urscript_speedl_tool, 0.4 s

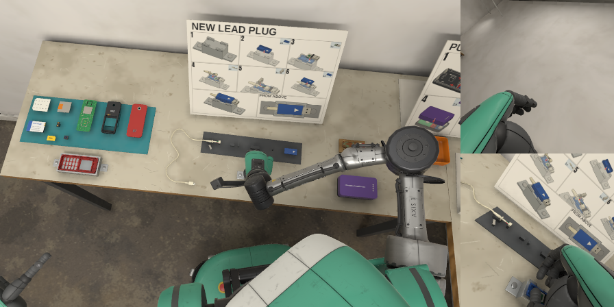R 69 988 267, 0 100 0, 9 0 100, 6, tips 17 32 107, 18 62 108, 6 44 74, -10 40 66, -22 39 60. L -444 764 34, 35 -6 94, 89 35 -30, 96, tips 15 12 123, 21 -106 124, 4 -106 125, -13 -107 122, -28 -104 102. Camera 1012, 1 95 31, 100 -1 0

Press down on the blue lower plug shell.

speedl(in_tool([-0.002, 0.001, 0.013, 0.00, 0.00, 0.00]), a=5) # right
rq_move(239) # right
set_thumb([0.000, 0.000, 0.000]) # right
set_index([0.000, 0.000, 0.000]) # right
set_middle([0.000, 0.000, 0.000]) # right
set_ring([0.000, 0.000, 0.000]) # right
set_little([0.000, 0.000, 0.000]) # right
speedl(in_tool([0.000, 0.000, 0.000, 0.00, 0.00, 0.00]), a=5) # left
rq_move(0) # left
set_thumb([0.000, 0.000, 0.000]) # left
set_index([0.000, 0.000, 0.000]) # left
set_middle([0.000, 0.000, 0.000]) # left
set_ring([0.000, 0.000, 0.000]) # left
set_little([0.000, 0.000, 0.000]) # left
